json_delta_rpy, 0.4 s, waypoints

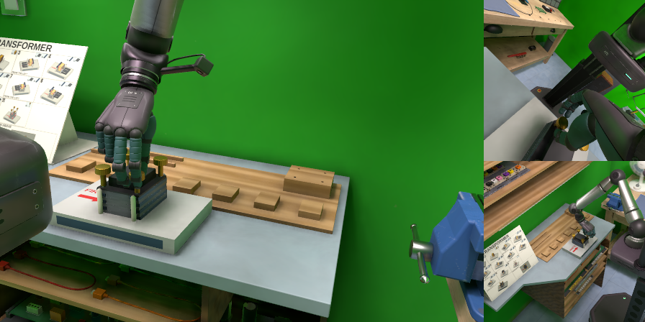R 407 -2 110, 1 1 -100, -98 -22 -1, 30, tips 15 24 124, 24 69 126, 6 70 125, -10 41 66, -21 39 59. Base. Camera -103 -341 361, 89 29 -34, 33 -94 6

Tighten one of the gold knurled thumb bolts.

{"arm": {"position": {"x": 0.2, "y": 0.6, "z": 0.0}, "rotation": {"roll": -0.6, "pitch": 0.1, "yaw": 11.8}, "thumb": {"thumb_x": 0.2, "thumb_y": 0.2, "thumb_z": 0.0}, "index": {"index_x": 0.0, "index_y": -0.1, "index_z": 0.0}, "middle": {"middle_x": 0.0, "middle_y": 0.4, "middle_z": 0.0}, "ring": {"ring_x": -0.1, "ring_y": 0.4, "ring_z": -0.6}, "little": {"little_x": 0.1, "little_y": 0.6, "little_z": -0.2}}, "base": {"forward": 0.2, "left": 0.0, "turn_left": 0.0}}
